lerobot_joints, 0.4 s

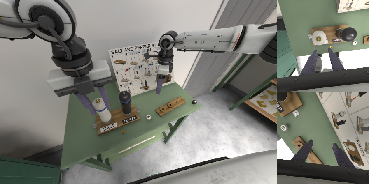R joints 108 38 -113 87 -75 79 -19, 518 -221 86, 0 0 -100, 90 -43 0, 72. L joints 124 28 -104 113 -61 81 -89, 361 78 187, 1 0 -100, 21 -98 0, 40. Torso joints 360. Base. Camera 148 -17 470, 68 -14 -72, -21 -98 0
{"right_j1.pos": 108.1, "right_j2.pos": 37.8, "right_j3.pos": -113.3, "right_j4.pos": 87.4, "right_j5.pos": -75.0, "right_j6.pos": 79.0, "right_j7.pos": -19.4, "right_grip.pos": 57, "left_j1.pos": 124.4, "left_j2.pos": 27.6, "left_j3.pos": -104.3, "left_j4.pos": 112.9, "left_j5.pos": -61.3, "left_j6.pos": 81.3, "left_j7.pos": -88.6, "left_grip.pos": 31, "t1.pos": 360.2, "forward.pos": 0.0, "left.pos": 0.0, "turn_left.pos": 0.0}

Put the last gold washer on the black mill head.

{"right_j1.pos": 108.2, "right_j2.pos": 37.8, "right_j3.pos": -113.3, "right_j4.pos": 87.3, "right_j5.pos": -75.0, "right_j6.pos": 79.2, "right_j7.pos": -19.4, "right_grip.pos": 57, "left_j1.pos": 117.9, "left_j2.pos": 19.5, "left_j3.pos": -110.3, "left_j4.pos": 118.6, "left_j5.pos": -70.5, "left_j6.pos": 69.3, "left_j7.pos": -76.9, "left_grip.pos": 25, "t1.pos": 358.8, "forward.pos": 0.0, "left.pos": 0.0, "turn_left.pos": 0.0}
